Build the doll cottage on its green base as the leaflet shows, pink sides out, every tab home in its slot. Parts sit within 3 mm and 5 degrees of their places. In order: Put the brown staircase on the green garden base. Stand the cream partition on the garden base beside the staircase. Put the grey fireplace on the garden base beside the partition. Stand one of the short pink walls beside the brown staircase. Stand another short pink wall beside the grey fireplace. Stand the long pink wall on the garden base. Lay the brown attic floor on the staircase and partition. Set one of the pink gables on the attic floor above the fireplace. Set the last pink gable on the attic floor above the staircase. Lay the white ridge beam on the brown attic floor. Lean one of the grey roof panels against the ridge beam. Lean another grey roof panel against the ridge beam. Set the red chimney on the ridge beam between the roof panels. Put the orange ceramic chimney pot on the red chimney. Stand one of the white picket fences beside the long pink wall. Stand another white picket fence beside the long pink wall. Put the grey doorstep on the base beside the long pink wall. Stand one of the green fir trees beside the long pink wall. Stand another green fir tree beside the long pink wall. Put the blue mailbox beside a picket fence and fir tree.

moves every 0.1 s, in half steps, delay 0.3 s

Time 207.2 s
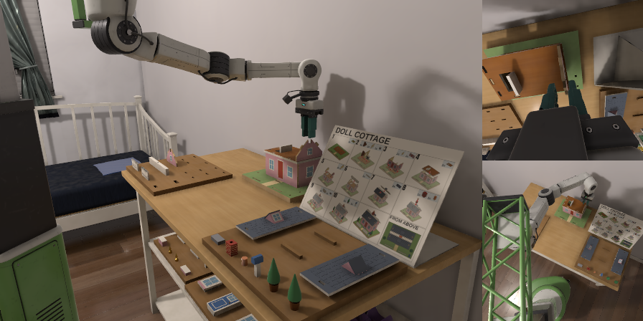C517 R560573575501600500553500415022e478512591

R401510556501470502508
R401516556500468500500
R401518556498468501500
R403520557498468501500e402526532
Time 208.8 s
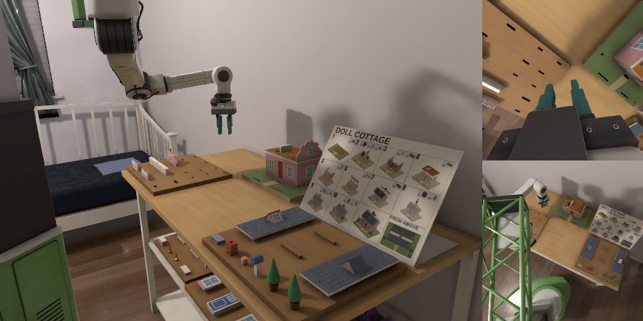C517 R479583622500600500599500489030e397529610

R403520557501468502500e437506471
R403520557500468500500e440504469
R402518555500468500500e446502470
R405520556500470500500e454504472
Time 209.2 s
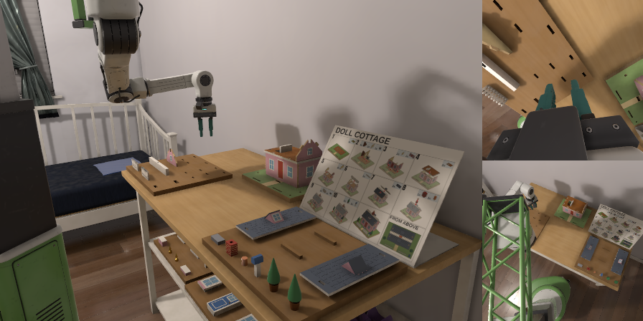C517 R458587635500600500599500512030e381531604

R405522556500470500500e461504475
R406526553500470500500e467502478
R411530550501470502500
R425534543501478502500
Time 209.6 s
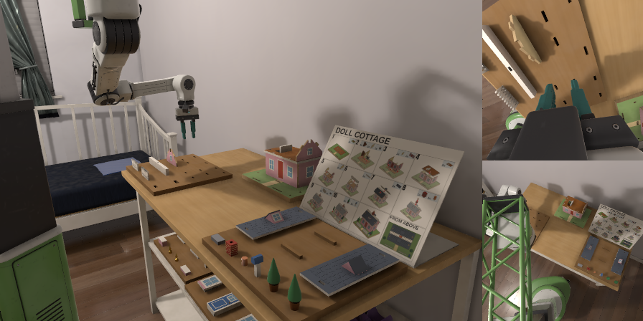C517 R437592647500600500594500535030e370532597

R442536535500486500500
R463532521500492500500
R482526509
R495514503501498502500
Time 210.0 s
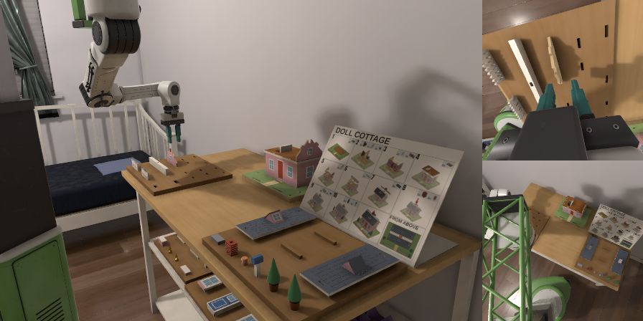C517 R421599656500600500587500550030e367533594

hold
hold
hold
R500518500
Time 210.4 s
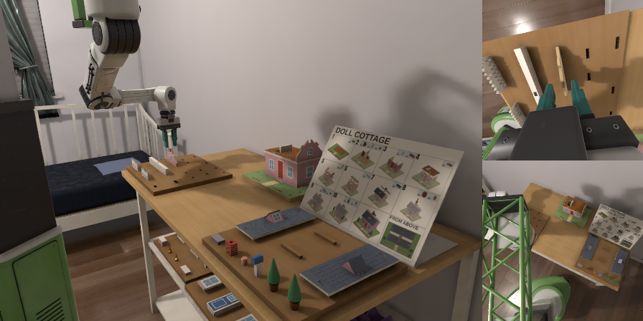C517 R418603657500600500585500552030e367534593

R499536498500500500490
R501542497e508512497
R500536500
R500522500
hold
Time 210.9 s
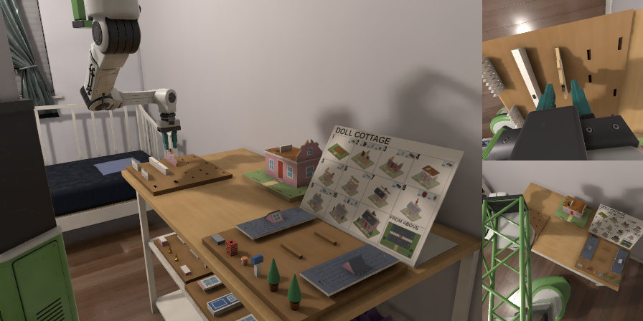C517 R418608657500600500585501552030e368536593

hold
R500498500500500500480
hold
hold
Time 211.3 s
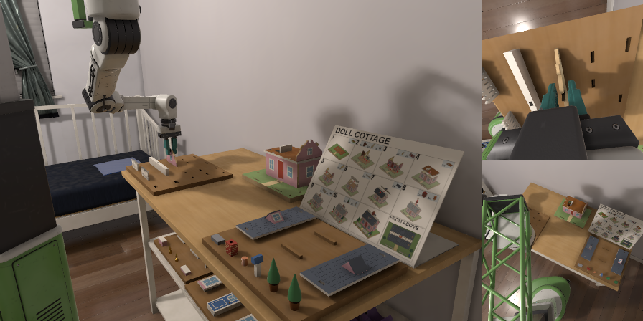C517 R418612657500600500586500552020e369537593

R500500500
hold
hold
hold
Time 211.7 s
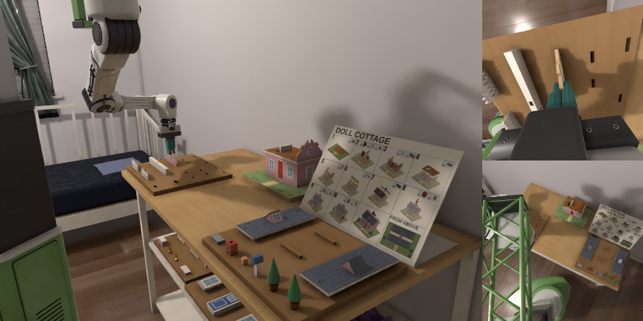C517 R418612657500600500586501552005e369537593

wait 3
R500486500
R503468498500502500500
R519454493500506500500
R540450484500514500500
R566452477500524500500e511482521
R583458471500532500500e523482528
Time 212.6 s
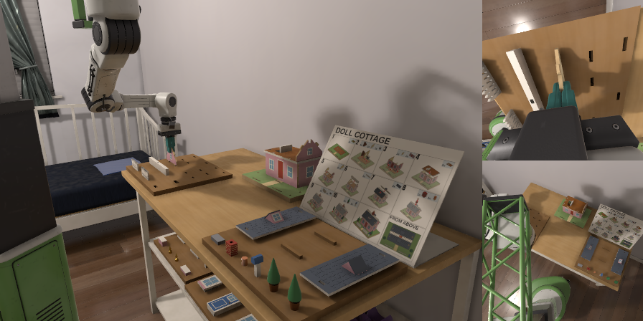C517 R419607657500600500586500551005e368536593

R593464467500538500500e534486531
R595470466499538498500e541488531
R596474465499538498500e548488534
R598476464500538500500e555490534
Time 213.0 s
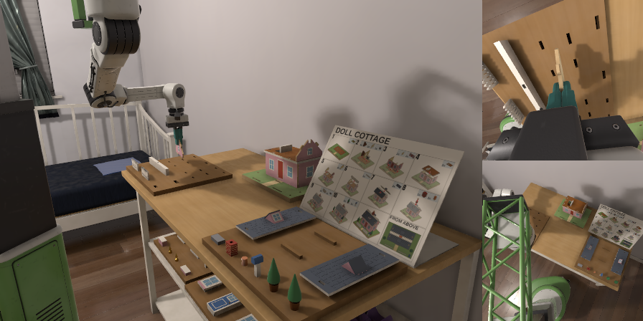C517 R434598652499600500594500533005e372532599

R598478464500538500500e559490533
R599478466500538500500e564486533
R599478466500538500500e569486530
R598478464499538498500e572486528
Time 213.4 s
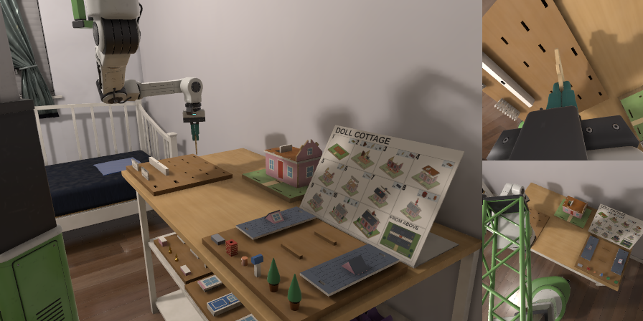C517 R455592644500600500600500505005e384530606

R598478464499538498500e575484526
R599478466500538500500e581482522
R599478466500538500500e585482517
R597478467500538500500e584480513
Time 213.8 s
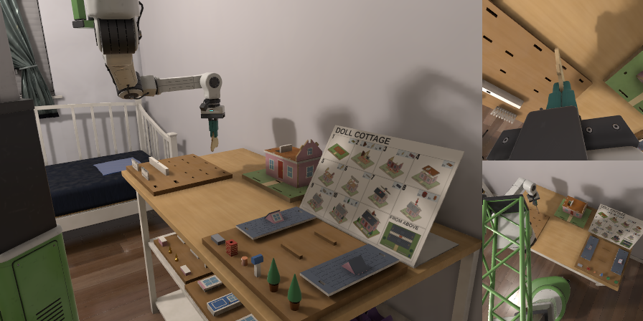C517 R476588637500600500597500477005e399526612

R596480465502538499500e586478509
R598480464501538497500e589478505
R599480466499538498500
R599480466500538500500
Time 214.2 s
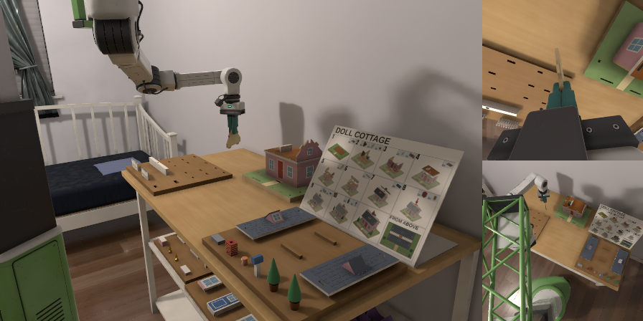C517 R494584630499600500588500453005e414523615

R598484464502538499500
R596490465502536499500
R585500470500530500500e584482475
R571508474499522498500e569486475
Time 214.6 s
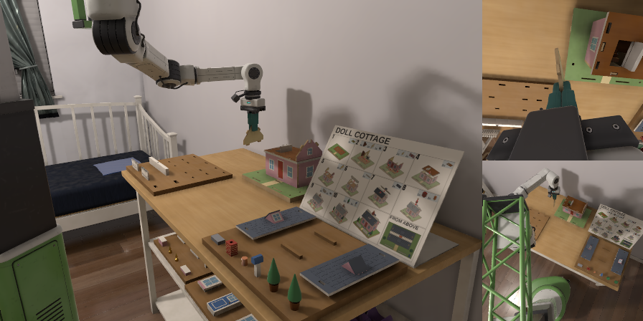C517 R518579622499600500569500428005e439518613

R544516484501512497500
R522520493502506499500
R508514497
hold
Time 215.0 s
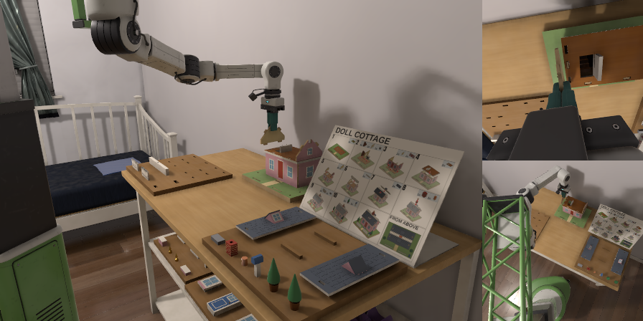C517 R534580616499600499554500416005e452515609

hold
hold
hold
R500500500
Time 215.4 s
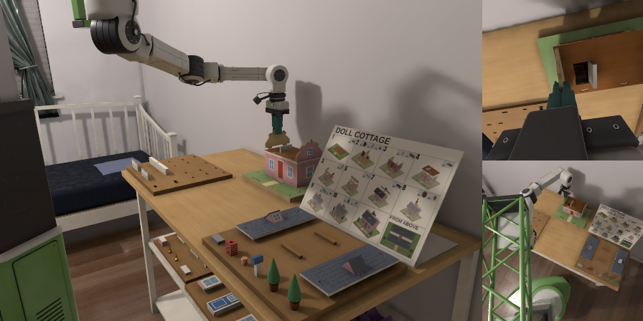C517 R537583615500600500552500414005e455516607

R500506500
R500512500
R500514500
R500514500
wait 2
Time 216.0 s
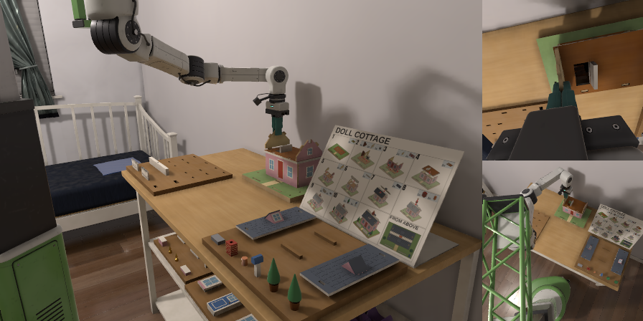C517 R537584615500600500552500415005e455517607

R500502500500500500517
hold
hold
hold
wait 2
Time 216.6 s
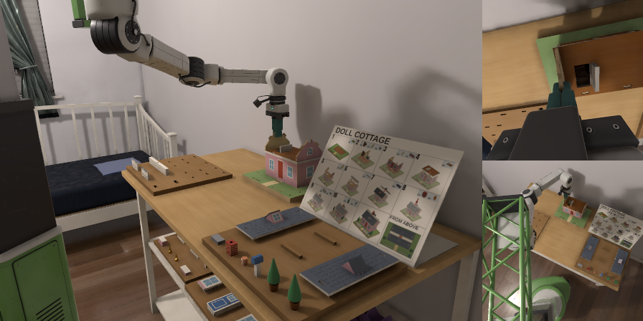C517 R537586615500600500552500415005e456517606

hold
hold
hold
hold
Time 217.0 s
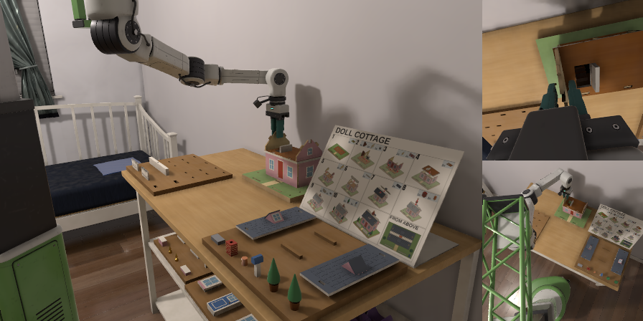C517 R537586615500600500552500415022e456517606

R499478498
R496456500500502500500
R474442504500506500500
R447446510500512500500
R420470515500524500500e417492536
R400496518500534500500e401502534
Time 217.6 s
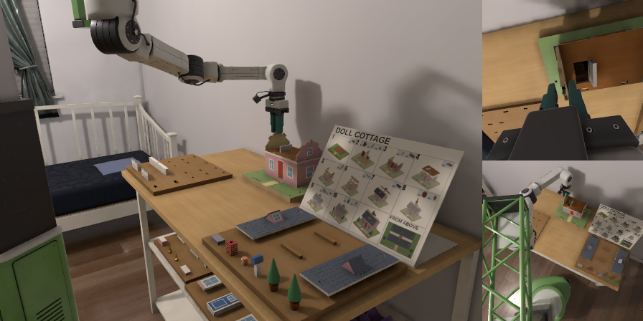C517 R535578615500600500550500413022e453515609

R391512519498538501500e393512525
R389520519498538501516e392516516
R391524519498538501500e392514509
R391526519498538501500e395512503
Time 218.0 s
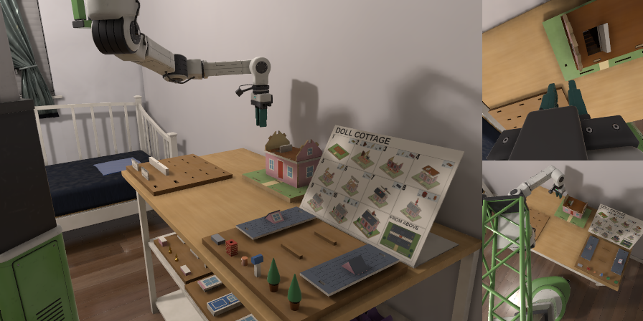C517 R518575619501600501534500406022e438514615

R391526519498538501500e396510497
R391528519500538500500e398506492
R393526518500538500500
R394526520501538502500
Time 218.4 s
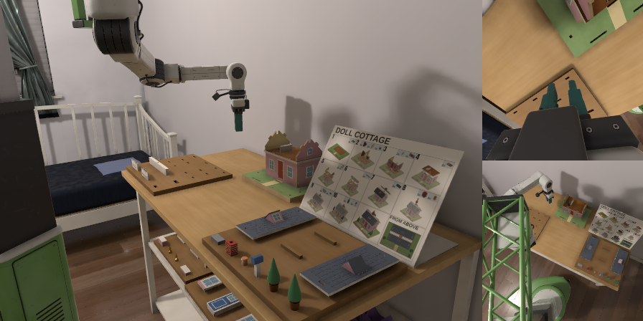C517 R495580623500600500506500400028e415517617

R394526520501538502500
R394526520498538501500e407492474
R391526519498538501500e411486471
R391526519500538500500
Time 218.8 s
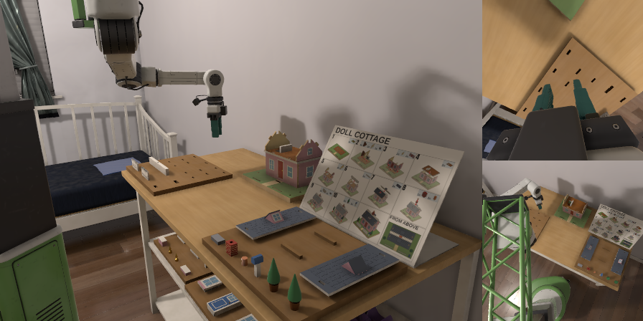C517 R469587628500600501474501403038e388518613

R393526518500538500500
R394526520500538500500
R394526520500538500500
R394528520500538500500
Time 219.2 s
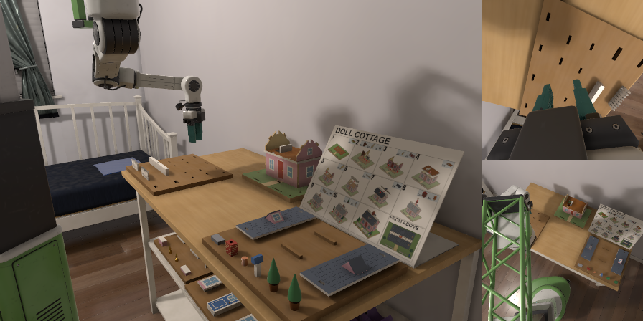C517 R446593632500600500448500415038e369516605

R396532519500538500500e444488460
R398538518501536502500e453490463
R408544516500530500500e464500466
R423552513500524500500
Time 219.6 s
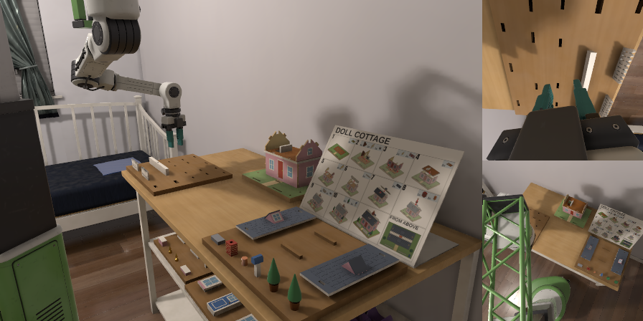C517 R423599636500600500426500433038e355514596

R453554508500516500500
R481548503
R497528502
R500510500
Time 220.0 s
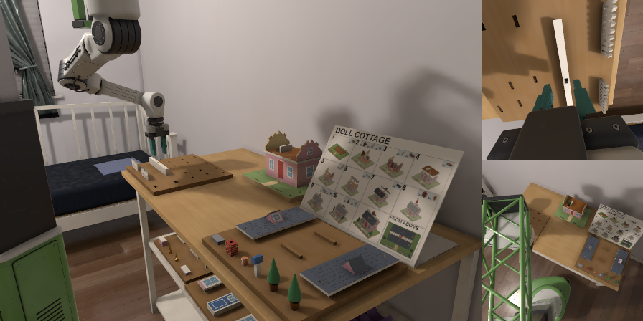C517 R407610639500600499415500447038e350517590

hold
hold
hold
hold
R500516500
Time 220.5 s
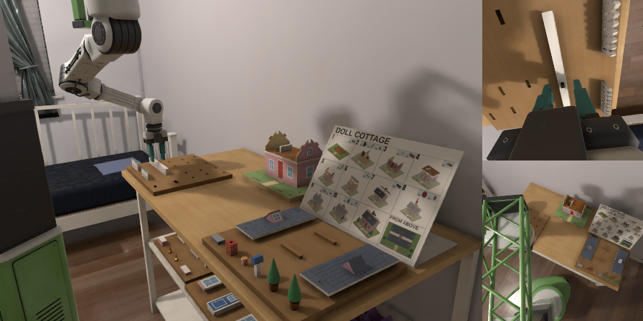C517 R407614639500600500415500448038e351519590

R500532500500502500490
R502536499
R502532499
R500520500
hold
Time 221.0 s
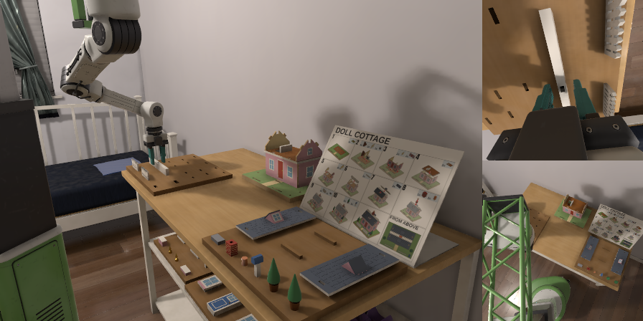C517 R407619639500600499414500448035e353522590

hold
R500498500501498502472
hold
R500500500500500500500
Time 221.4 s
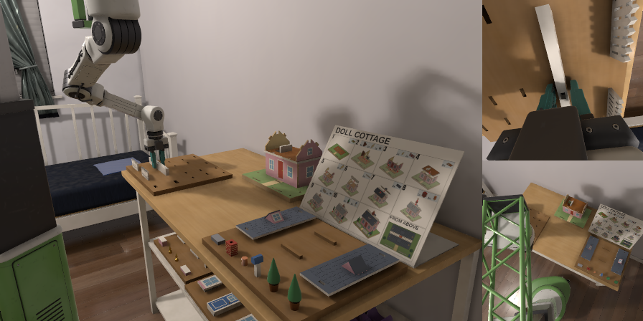C517 R407622639500600500414500449028e354524589

hold
hold
hold
R500484500
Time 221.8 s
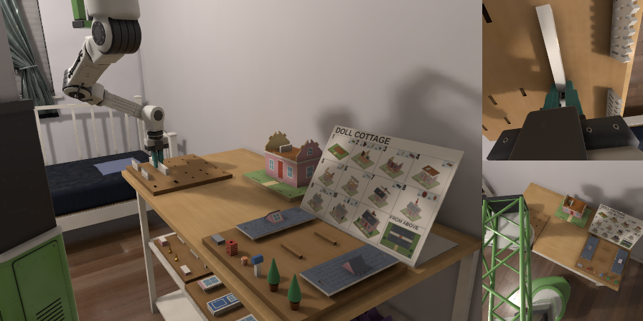C517 R407621639500600500415500448014e354523589

R503468498
R517454494502500499500
R537448488501500497500
R561446480501500497500e506474520
R581448475502500496500
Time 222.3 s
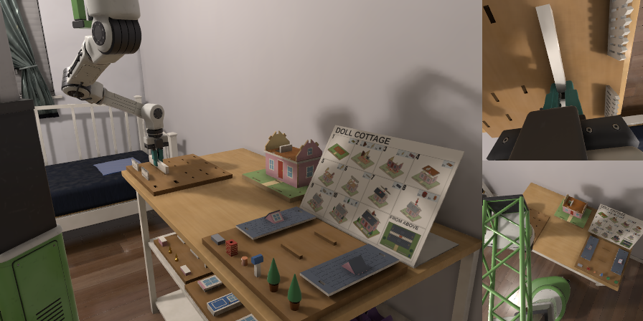C517 R407618639500600500415500448014e353522590

R593452472502500496500
R599458470503500493500
R601464469503500493500
R600466467504500495500
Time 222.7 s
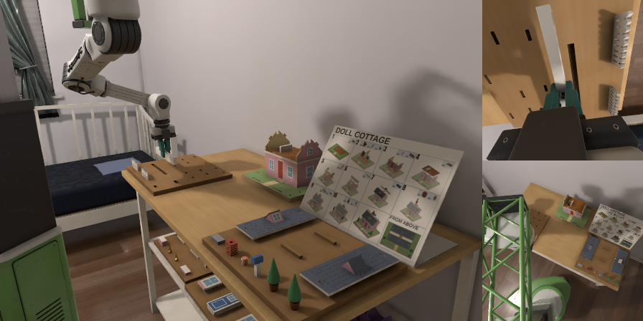C517 R421606634502600502415503448014e355517595

R600466467502502496500e553500539
R601466469501502494500e558500539
R601466469503500493500e564502537
R600468467504500495500
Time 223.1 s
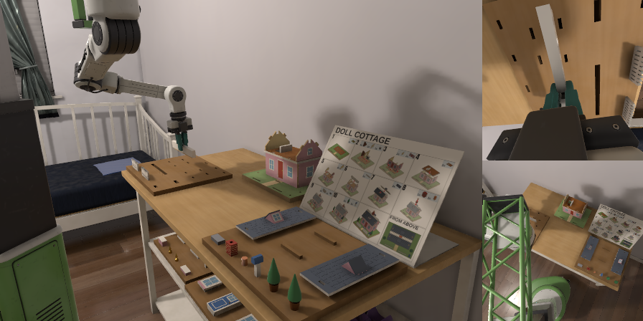C517 R443598628506600504415508448014e365518602

R600468467504500495500
R601468469503500493500
R601466469503500493500
R601466469503500493500
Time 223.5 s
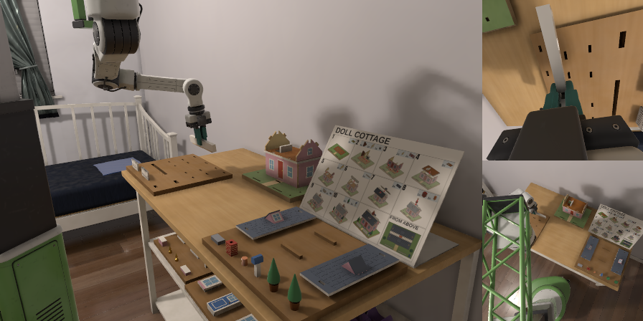C517 R465591621510599506415512449014e380518610

R601466469504500495500e589492524
R601468469504500495500e596490520
R600466467504500495500e594490514
R598466468503500493500e592492508
